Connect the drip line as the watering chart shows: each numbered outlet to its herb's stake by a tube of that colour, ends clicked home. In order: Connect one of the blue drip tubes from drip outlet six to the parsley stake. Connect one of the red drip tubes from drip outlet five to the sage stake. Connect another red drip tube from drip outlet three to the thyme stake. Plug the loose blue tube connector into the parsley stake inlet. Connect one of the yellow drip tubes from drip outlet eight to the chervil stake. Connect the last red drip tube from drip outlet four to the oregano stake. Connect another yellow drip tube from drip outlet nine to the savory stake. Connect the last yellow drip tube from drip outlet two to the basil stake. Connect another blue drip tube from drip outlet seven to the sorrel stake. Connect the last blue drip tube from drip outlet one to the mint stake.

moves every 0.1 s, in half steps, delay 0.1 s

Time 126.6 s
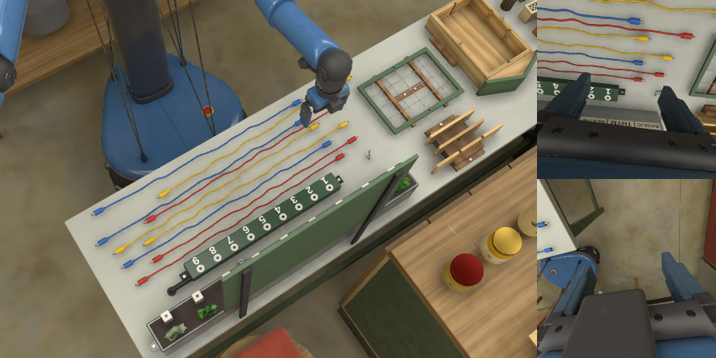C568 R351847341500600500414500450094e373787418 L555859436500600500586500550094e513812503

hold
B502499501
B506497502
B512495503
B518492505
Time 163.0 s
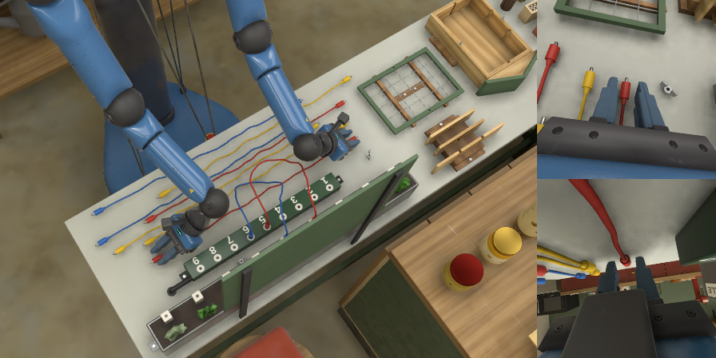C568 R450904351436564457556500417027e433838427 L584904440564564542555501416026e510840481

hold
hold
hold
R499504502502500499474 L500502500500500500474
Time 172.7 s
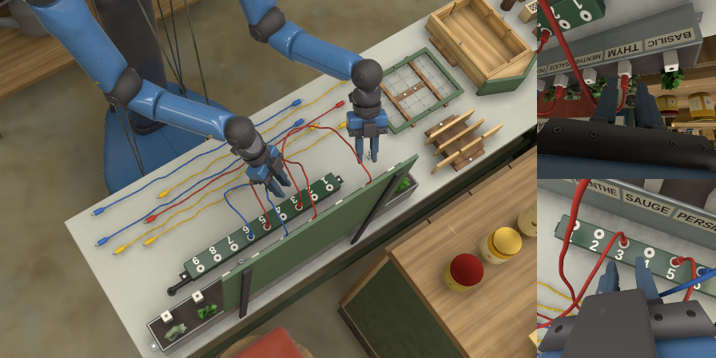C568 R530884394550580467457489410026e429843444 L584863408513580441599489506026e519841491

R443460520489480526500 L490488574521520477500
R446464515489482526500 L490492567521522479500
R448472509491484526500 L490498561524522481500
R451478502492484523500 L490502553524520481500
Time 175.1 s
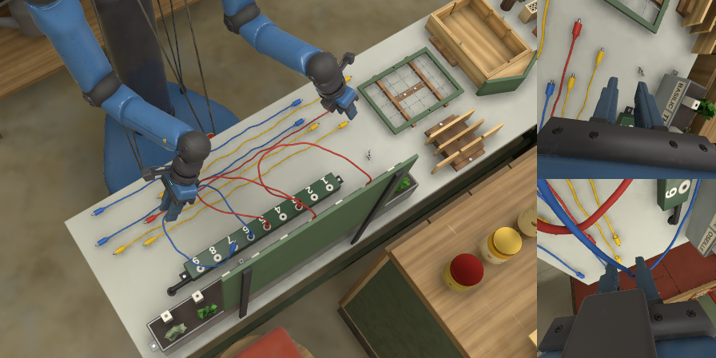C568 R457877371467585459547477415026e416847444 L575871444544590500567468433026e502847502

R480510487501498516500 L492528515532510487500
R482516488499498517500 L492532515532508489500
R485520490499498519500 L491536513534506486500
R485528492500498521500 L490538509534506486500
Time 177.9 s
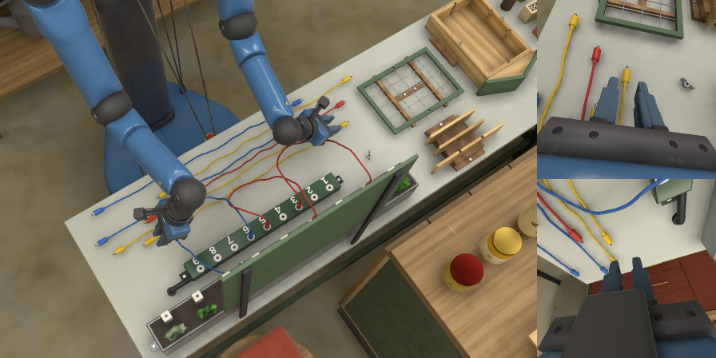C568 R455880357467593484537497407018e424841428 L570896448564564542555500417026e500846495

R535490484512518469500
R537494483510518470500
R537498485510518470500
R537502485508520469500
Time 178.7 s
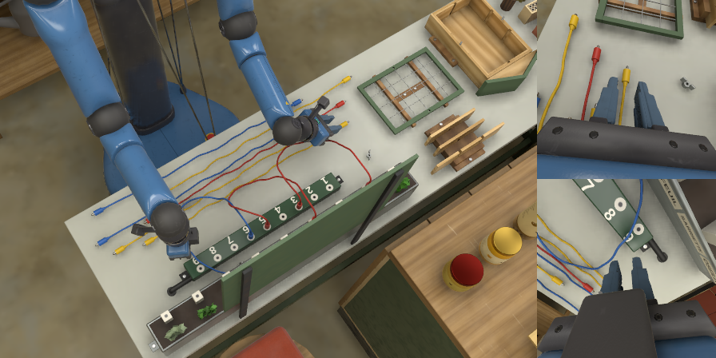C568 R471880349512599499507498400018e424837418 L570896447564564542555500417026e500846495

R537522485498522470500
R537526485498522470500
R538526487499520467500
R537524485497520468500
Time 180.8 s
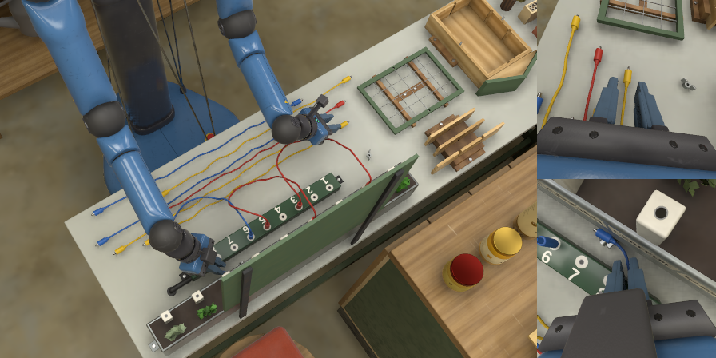C568 R492899343552584489476502403004e423837418 L569895448564564542555499417026e500846495

hold
hold
R498496501498500501500
R497494505
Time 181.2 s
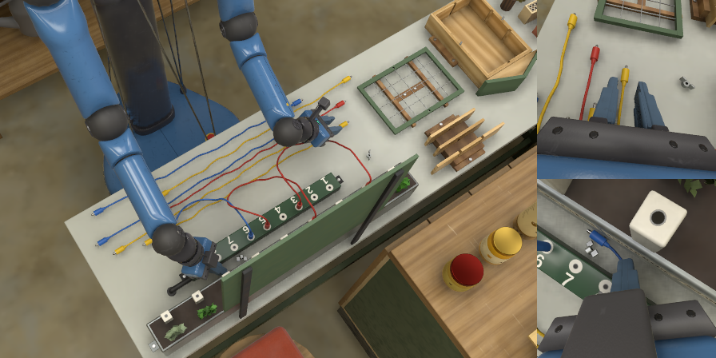C568 R493901341552585488476501403000e423837417 L570896447564564542555500417026e500846495

hold
hold
hold
hold
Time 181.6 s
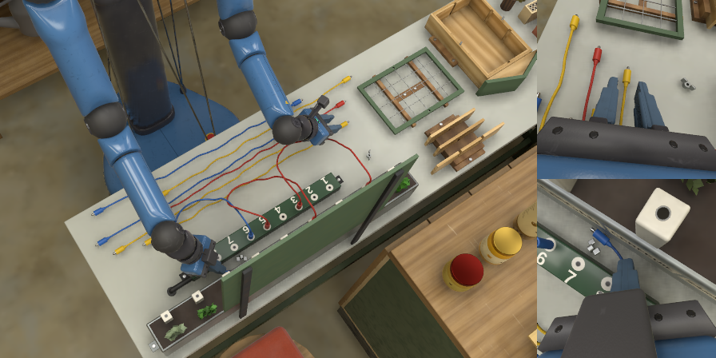C568 R492900342552585487476500403000e423837418 L570895448564564542555500417026e500846495

R501502498
hold
hold
hold
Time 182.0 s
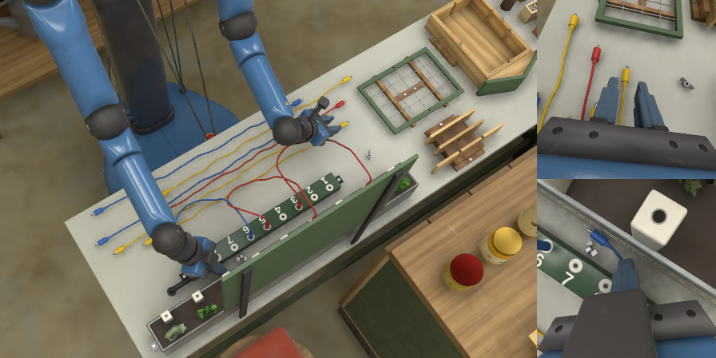C568 R493901341552585487476500403000e423837417 L570896447564564542555500417026e500846495

hold
hold
R494486502
R487472504500502500524
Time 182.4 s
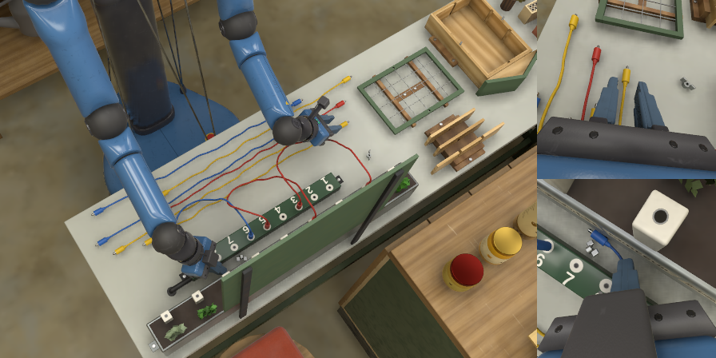C568 R493901341552585487476500403000e423837417 L570896447564564542555500417026e500846495

R477466507500508500500
R467464509500516500500
R463472510500518500500
R467482509500516500500
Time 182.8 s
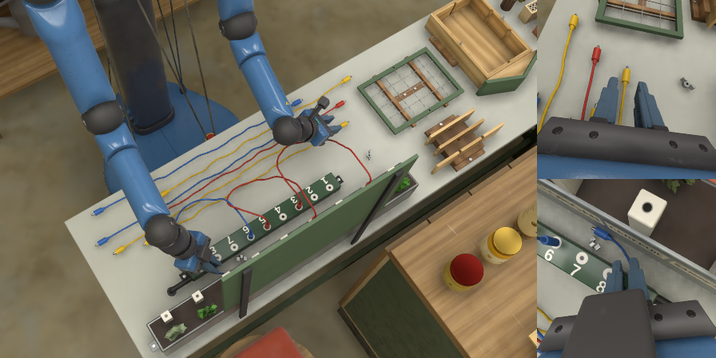C568 R488894343551585484469500405018e419840422 L570896447564564542555500417026e500846495

R483490505
R496496501500502500500
hold
hold
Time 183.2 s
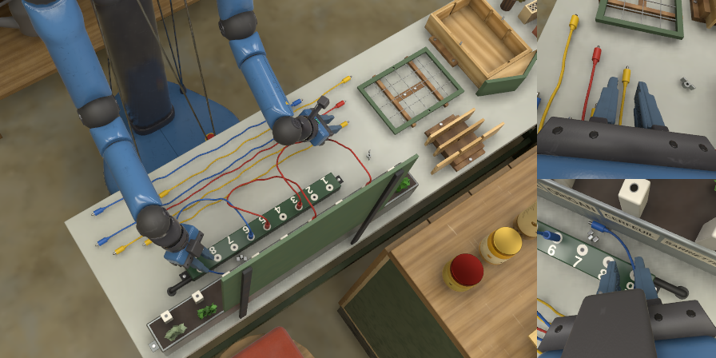C568 R483891344549585480463500407024e417842426 L570895448564564542555500417026e500846495

hold
hold
R499498502
R499498504
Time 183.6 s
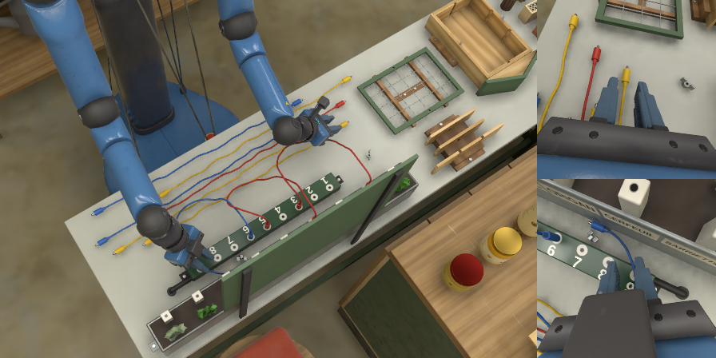C568 R483891344549585480463500407024e417842426 L570896447564564542555500417026e500846495

hold
hold
hold
R494508493500498500500
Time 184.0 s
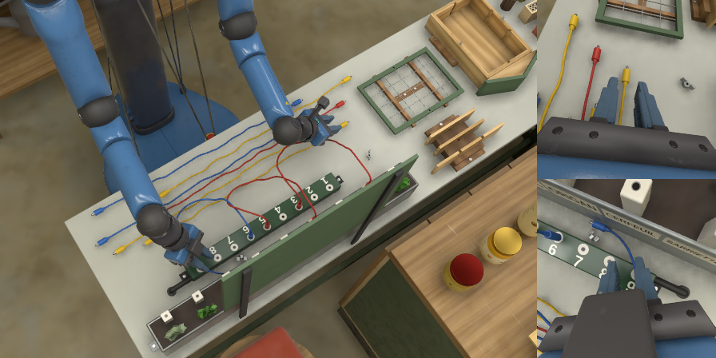C568 R483891345549585480463500407024e416842427 L570896447564564542555500417026e500846495

R491516490500494500500
R493522491
R496524495500498500500
R499522498
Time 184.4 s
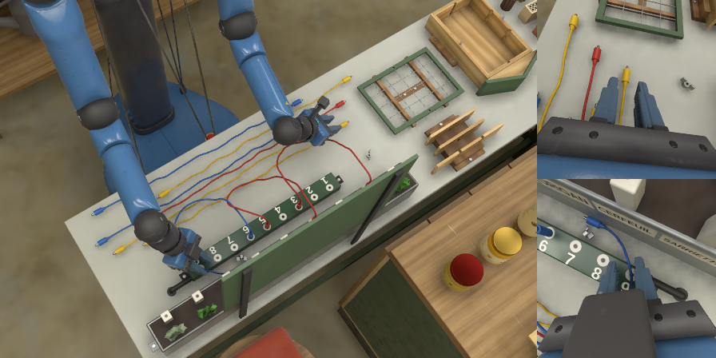C568 R482895343550585482465500406024e417842425 L570896447564564542555500417026e500846495

R502516499
R500508500
hold
hold
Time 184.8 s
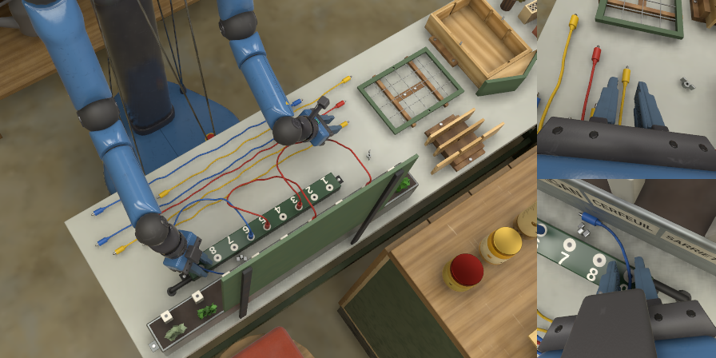C568 R482898343550585482466500406024e417841424 L570896448564564542555500417026e500846495

R500498500500500500476
hold
hold
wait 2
R500500500
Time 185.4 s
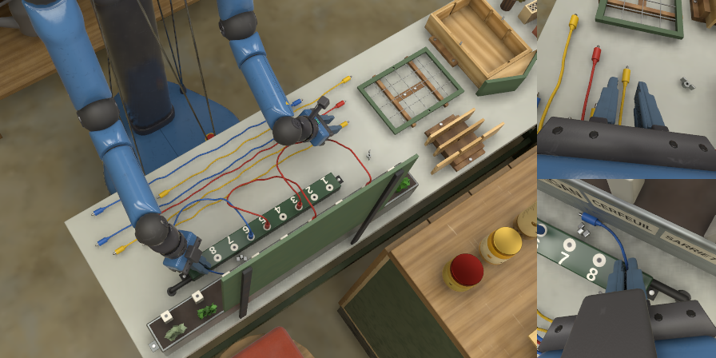C568 R482898343550585482466500406004e417841424 L570896447564564542555500417026e500846495

hold
hold
R501478502500502500500
R502456501500504500500
R502440501500504500500
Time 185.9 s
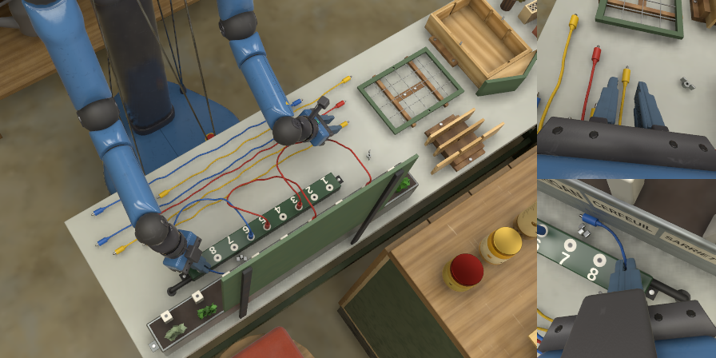C568 R482896343550585481465500406003e417842425 L570896447564564542555500417026e500846495

R502432499500506500500
R496428499500508500500
R489430499500512500500
R485444498502522499500
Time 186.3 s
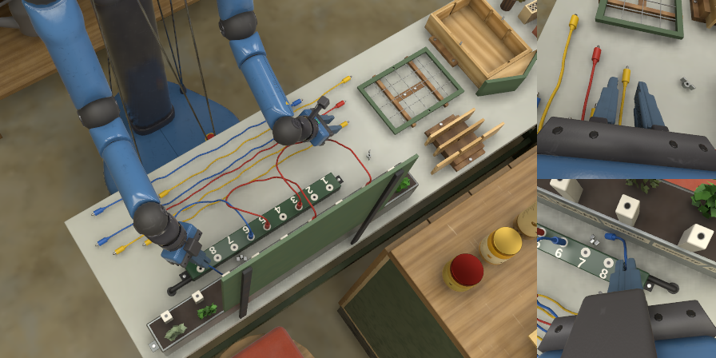C568 R482882343549585479460500408003e417842425 L570896448564564542555500417026e500846495

R482458497502530499500
R480464497500534500500
R478468496500536500500
R474470495500534500500
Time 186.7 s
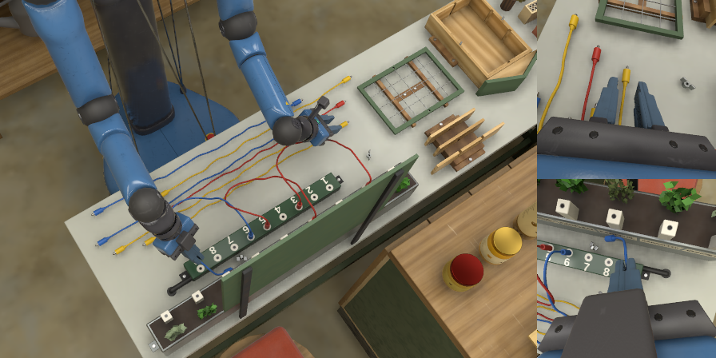C568 R478871342543585470442500419003e416843428 L570896447564564542555500417026e500846495

R470472496500534500500
R468476497500536500500
R466480497498536501500
R465486500498534501500
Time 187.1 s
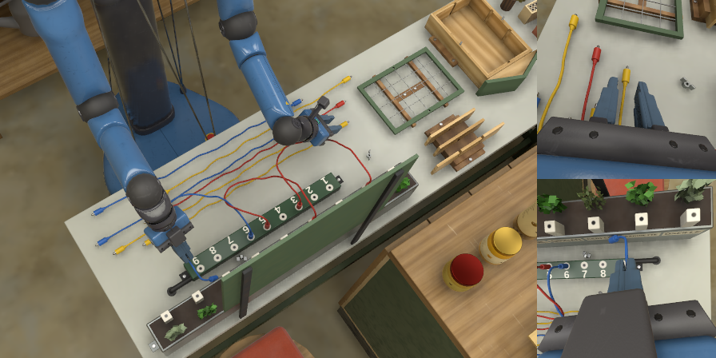C568 R472865341534585459422501438003e415844430 L570896447564564542555500417026e500846495

R465490500500534500500
R467494501500536500500
R467498501498536501500
R465500502498534501500
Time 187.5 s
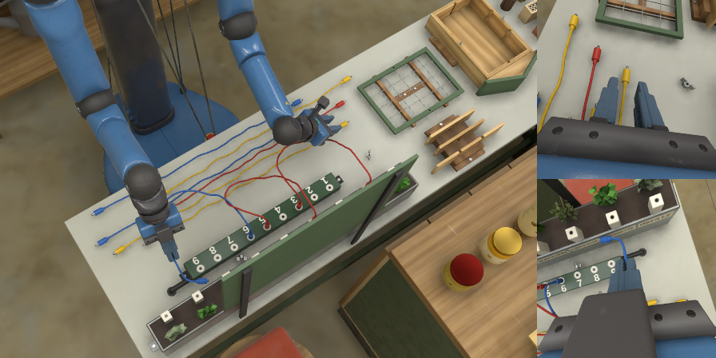C568 R464862341521585451408501461003e414845433 L570896448564564542555500417026e500846495

R465504502498534501500
R463506502498534501500
R462508505498534501500
R462508505500536500500
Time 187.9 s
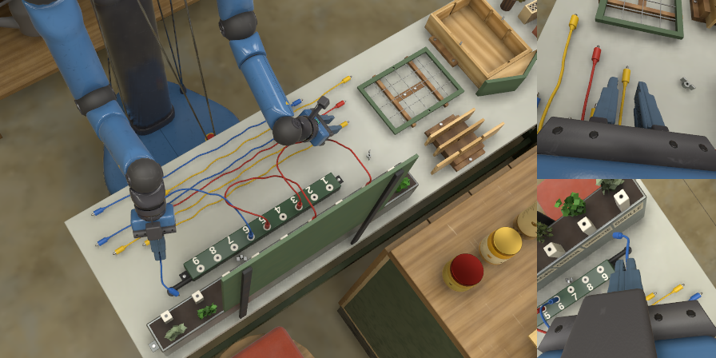C568 R456863341507584446401500487003e413846436 L570896447564564542555500417026e500846495

R462510505500536500500
R462510505498534501500
R462510505498534501500
R464510506498534501500
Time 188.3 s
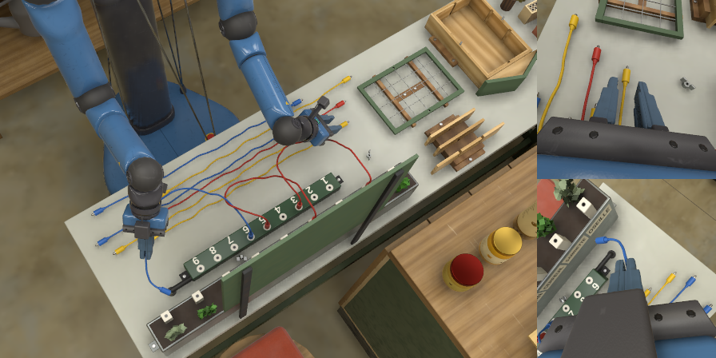C568 R447866342493583445401500514003e412846438 L570896447564564542555500417026e500846495

R468508505500530500500
R482504503501516502500
hold
hold
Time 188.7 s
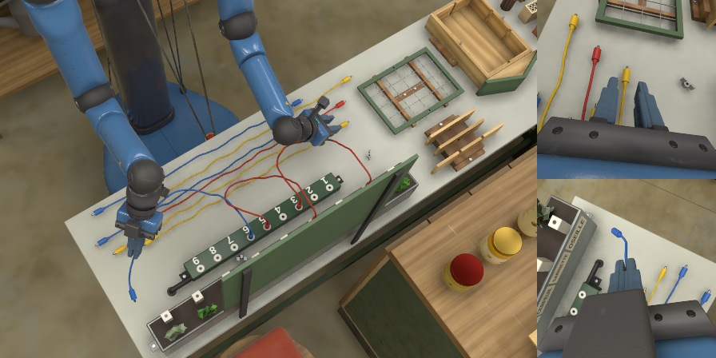C568 R441867343481583448406500534003e412846438 L570896447564564542555500417026e500846495

hold
hold
hold
hold
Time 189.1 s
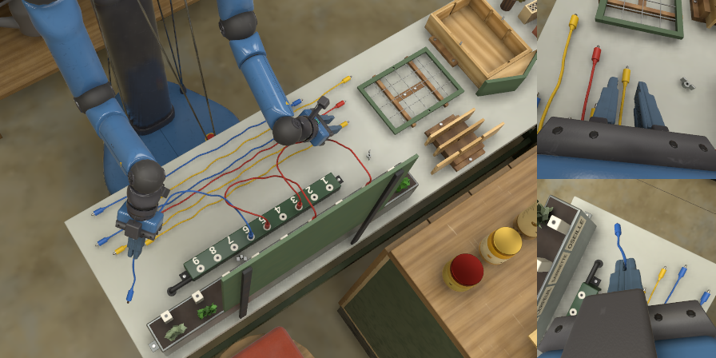C568 R441867343481583448406500534003e412846438 L570896447564564542555500417026e500846495

hold
hold
hold
hold
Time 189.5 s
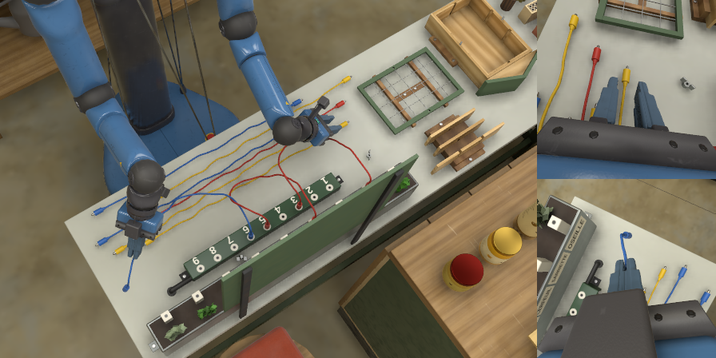C568 R441867343481583448406500534003e412846438 L570896447564564542555500417026e500846495

hold
hold
hold
hold
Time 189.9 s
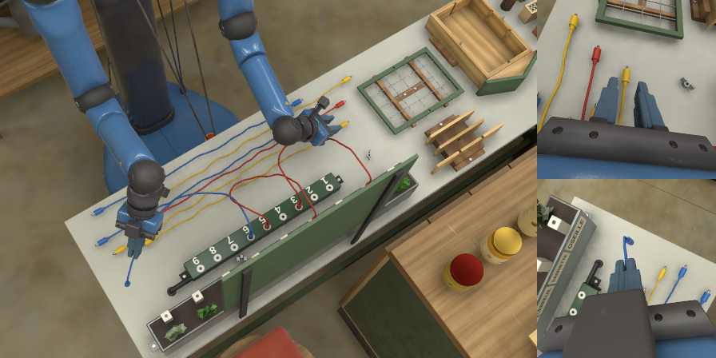C568 R441867343481583448406500534003e412846438 L570896447564564542555500417026e500846495

hold
hold
hold
hold
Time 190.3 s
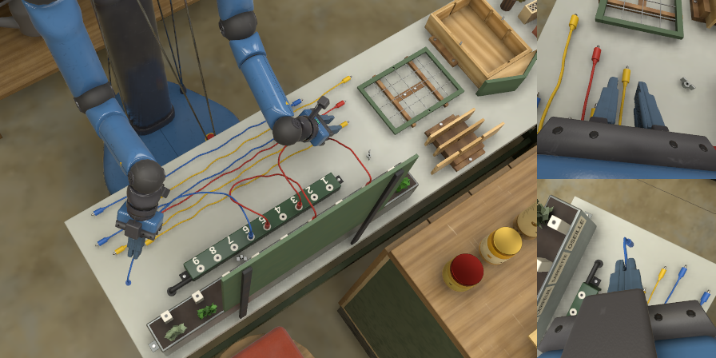C568 R441867343481583448406500534003e412846438 L570896447564564542555500417026e500846495

hold
R499518498500504500500
R501538498498508501500
R504550501496510501500
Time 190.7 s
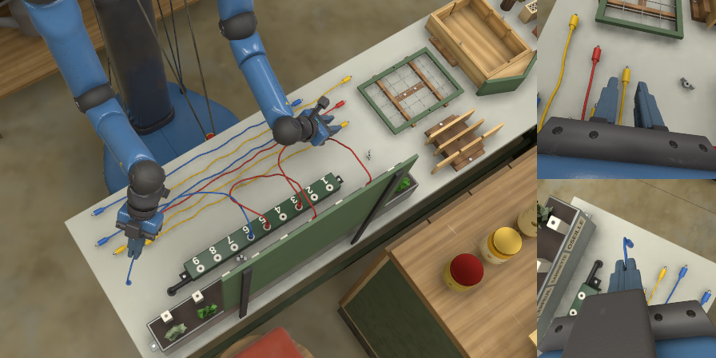C568 R441869343480583448406500535003e412846438 L570896448564564542555500417026e500846495

R509554508496510501500
R513548517496508501500
R515542525494504502500
R517540529494504502500
